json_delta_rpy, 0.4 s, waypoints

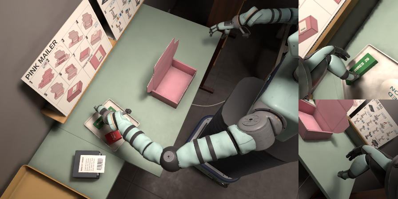R 398 -256 149, 16 7 -98, 89 41 17, 49, tips 13 8 104, 18 70 106, 3 70 105. L 624 430 68, 14 -1 -99, -99 7 -14, 55, tips 13 -6 104, 18 -73 105, 3 -73 105. Base. Camera 215 633 1178, 23 -33 -92, -81 -59 1

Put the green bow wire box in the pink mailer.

{"right": {"position": {"x": 0.0, "y": -0.1, "z": -0.1}, "grip": 0.62, "thumb": {"thumb_x": 0.2, "thumb_y": -0.3, "thumb_z": 0.0}, "index": {"index_x": 0.0, "index_y": 0.2, "index_z": 0.0}, "middle": {"middle_x": 0.9, "middle_y": -0.1, "middle_z": 0.8}}, "left": {"position": {"x": 2.4, "y": -0.3, "z": -32.4}, "rotation": {"roll": 0.1, "pitch": 0.0, "yaw": 0.0}, "grip": 0.56, "thumb": {"thumb_x": 0.0, "thumb_y": -7.0, "thumb_z": 0.0}, "index": {"index_x": 0.0, "index_y": 6.5, "index_z": 0.0}, "middle": {"middle_x": 0.0, "middle_y": 5.5, "middle_z": 0.0}}, "base": {"forward": 0.2, "left": 0.2, "turn_left": 0.0}}
